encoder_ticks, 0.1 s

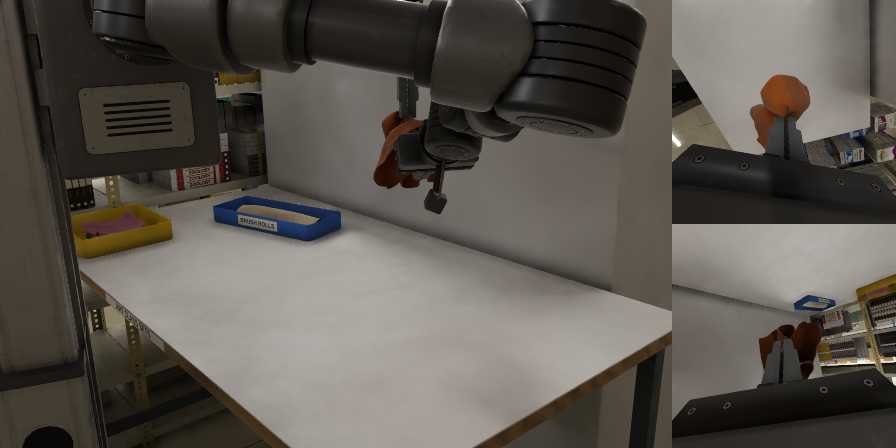R joints 78 40 -101 121 -15 -10 75, 466 -12 287, 18 86 -47, -98 21 0, 2. L joints 118 12 -109 105 -70 23 80, 487 86 369, 0 0 -100, 98 -21 0, 3. Torso joints 858. Base. Camera 22 -938 514, 29 91 -29, 95 -32 -4
2933,2507,901,3425,1873,1938,2901,2,3387,2180,803,3239,1250,2311,2964,3,858,0,0,2048

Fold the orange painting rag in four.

3030,2500,894,3456,1758,1935,3013,0,3375,2180,800,3244,1255,2295,2968,0,858,0,0,2048
